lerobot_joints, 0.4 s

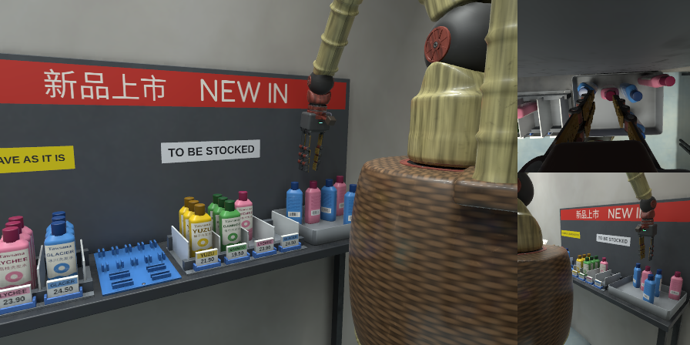R joints 40 21 36 84 5 31 -20, 520 -395 207, 14 -5 -99, -42 -91 -1, 38. Torso joints 417. Base. Camera -35 662 368, 58 -80 -16, -81 -59 0
{"j1.pos": 40.2, "j2.pos": 21.1, "j3.pos": 35.7, "j4.pos": 83.9, "j5.pos": 5.5, "j6.pos": 31.0, "j7.pos": -19.8, "grip.pos": 29, "t1.pos": 416.5, "forward.pos": 0.0, "left.pos": 0.0, "turn_left.pos": 0.0}

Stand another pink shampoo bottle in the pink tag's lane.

{"j1.pos": 48.9, "j2.pos": 26.0, "j3.pos": 34.1, "j4.pos": 77.5, "j5.pos": 9.0, "j6.pos": 31.5, "j7.pos": -31.0, "grip.pos": 29, "t1.pos": 416.5, "forward.pos": -0.1, "left.pos": -0.2, "turn_left.pos": 0.0}
